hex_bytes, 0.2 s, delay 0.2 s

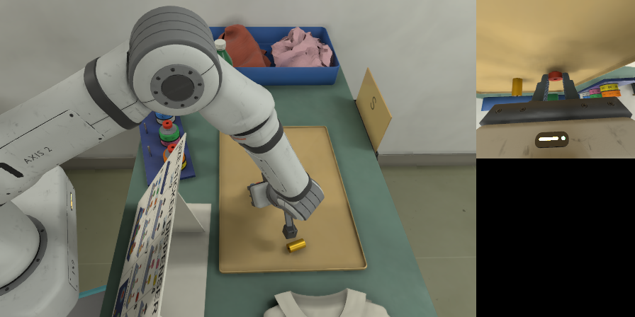R 65 696 525, -27 71 65, -93 0 -38, 25. Base. Camera 720, 1 75 66, 100 -1 0

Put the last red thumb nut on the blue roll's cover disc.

8027FC804800800800963800800800
